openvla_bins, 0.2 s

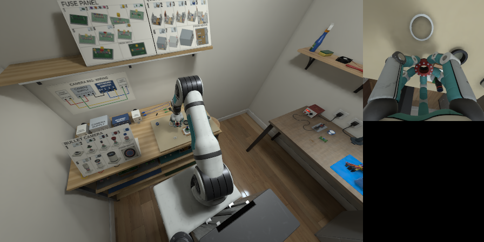R -37 27 1091, 0 63 77, 97 19 -15, 36, tips 0 -26 146, 25 -8 147, 16 21 146, -16 21 146, -24 -8 147. Base. Camera 952, 0 -63 -78

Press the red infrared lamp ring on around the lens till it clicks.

133 117 111 129 111 107 34 128 129 127 126 129 126 126 127 127 129 126 126 130 129 126 128 128 128
